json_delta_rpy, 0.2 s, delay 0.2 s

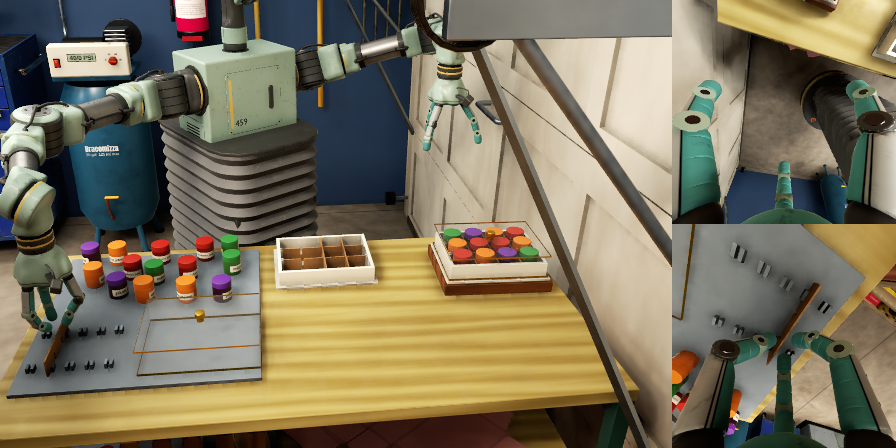R 439 -657 80, 0 1 -100, -54 -84 -1, 22, tips 0 -19 147, 16 10 147, -16 10 147. L 489 305 235, 0 0 -100, 22 -98 0, 142, tips 0 82 147, 71 -41 147, -71 -41 147. Base. Camera 1525 -884 769, -69 56 -45, 63 78 0

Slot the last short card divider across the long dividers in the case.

{"right": {"position": {"x": -0.3, "y": 0.0, "z": -0.3}}}
